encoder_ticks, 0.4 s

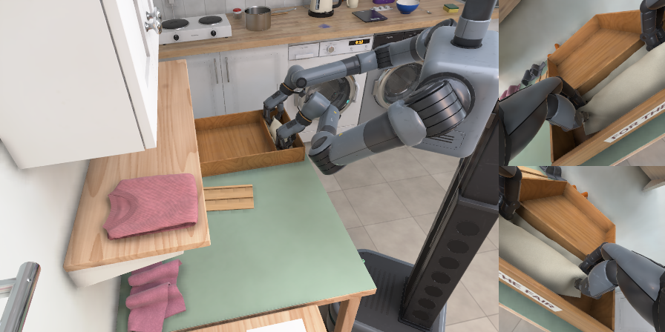R joints 38 48 -50 80 69 -42 -10, 653 -218 861, -1 2 -100, 78 63 1, 1, tips 18 39 122, 25 59 124, 6 55 123, -14 43 56. L joints 48 10 -76 80 15 -96 116, 533 -64 859, 1 -2 -100, -81 -58 1, 0, tips 17 -42 122, 24 -56 125, 6 -53 123, -14 -43 57. Torso joints 738. Base. Camera 131 982 1699, 37 -67 -64, -89 -45 -5
2483,2596,1481,2959,2832,1568,1933,1,18,39,122,25,59,124,6,55,123,-14,43,56,2592,2157,1180,2956,2214,958,3363,0,17,-42,122,24,-56,125,6,-53,123,-14,-43,57,738,0,0,2048

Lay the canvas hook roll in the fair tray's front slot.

2484,2598,1481,2963,2831,1563,1937,0,20,61,113,24,46,119,6,46,118,-13,42,57,2592,2159,1183,2962,2214,954,3361,0,20,-62,113,23,-43,119,6,-45,119,-13,-43,57,738,0,0,2048
